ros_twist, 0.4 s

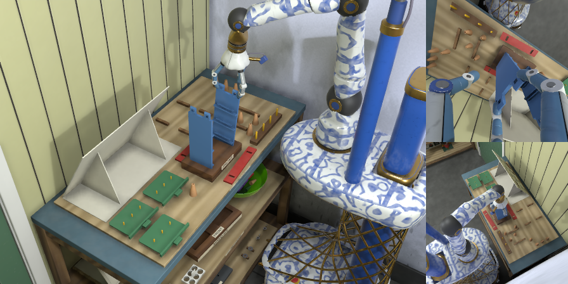R 407 122 290, 8 -1 -100, 0 100 -1, 77, tips 0 -43 147, 41 24 147, -41 24 147. Base. Camera -297 1341 1290, 40 -63 -67, -84 -54 0

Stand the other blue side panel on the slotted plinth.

twist: {linear: {x: 0.032, y: -0.003, z: -0.023}, angular: {x: 0.00, y: 0.13, z: 0.01}}
gripper: {position: 0.062}
thumb: {thumb_x: 0.000, thumb_y: 0.000, thumb_z: 0.000}
index: {index_x: 0.000, index_y: 0.000, index_z: 0.000}
middle: {middle_x: 0.000, middle_y: 0.000, middle_z: 0.000}
cmd_vel: {linear: {x: 0.000, y: 0.000}, angular: {z: 0.000}}
